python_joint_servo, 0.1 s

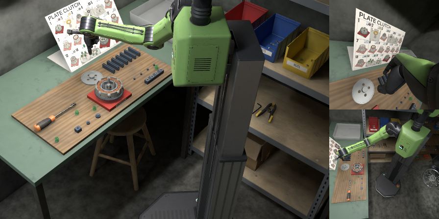R joints 15 38 90 -105 84, 454 -502 1046, 0 0 -100, -8 -100 0, 22, tips 15 21 125, 15 73 126, 6 44 74, -10 40 66. Torso joints 894. Base. Camera 297 1258 2317, -8 -72 -69, -100 8 4
arm.servo_j([0.267, 0.668, 1.578, -1.841, 1.465])
arm.gripper.move(0.022)
arm.move_thumb(0.015, 0.021, 0.125)
arm.move_index(0.015, 0.073, 0.126)
arm.move_middle(0.006, 0.044, 0.074)
arm.move_ring(-0.010, 0.040, 0.066)
torso.move(0.894)
base.move(0.000, 0.000, 0.000)

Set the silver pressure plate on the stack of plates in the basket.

arm.servo_j([0.271, 0.671, 1.581, -1.846, 1.461])
arm.move_index(0.015, 0.072, 0.126)
arm.move_middle(0.007, 0.044, 0.074)
arm.move_ring(-0.010, 0.041, 0.065)
torso.move(0.879)
